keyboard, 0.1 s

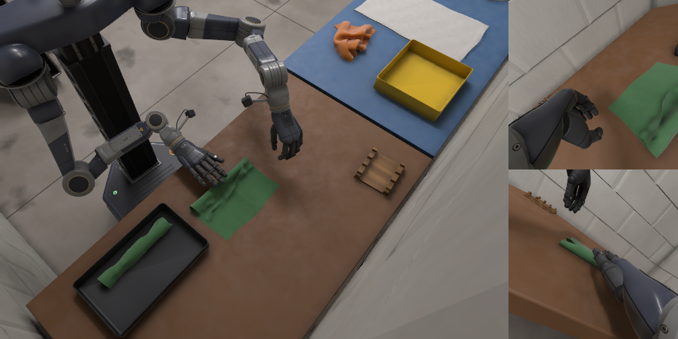R -146 1071 615, 39 87 -30, 63 -48 -61, 30, tips 55 104 75, 27 144 97, 5 153 102, -17 144 98, -40 122 85. L 79 956 630, -13 99 -11, -54 3 84, 24, tips 15 -27 124, 21 -66 125, 4 -66 125, -12 -67 122, -27 -69 110. Base. Camera 1910, 0 86 51, 100 0 0

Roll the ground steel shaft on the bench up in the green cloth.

R> f4 x1
